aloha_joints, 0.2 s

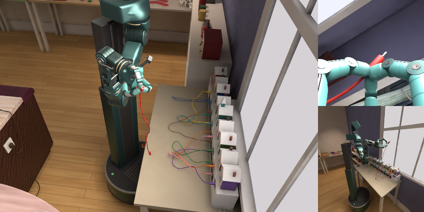R joints 66 53 121 72 -102 56, 463 -377 760, 89 -45 10, -44 -75 50, 1, tips 0 -10 137, 4 3 134, -9 5 137. Torso joints 826. Base. Camera 939 -867 1309, -47 57 -67, 77 64 2
[1.145, 0.929, 2.106, 1.261, -1.783, 0.983, 0.01, 0.000, -0.010, 0.137, 0.004, 0.003, 0.134, -0.009, 0.005, 0.137, 0.826, 0.000, 0.000, 0.000]

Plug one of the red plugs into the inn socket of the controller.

[1.146, 0.929, 2.106, 1.261, -1.783, 0.983, 0.00, 0.000, 0.000, 0.130, -0.005, -0.003, 0.126, 0.005, -0.003, 0.125, 0.826, 0.000, 0.000, 0.000]
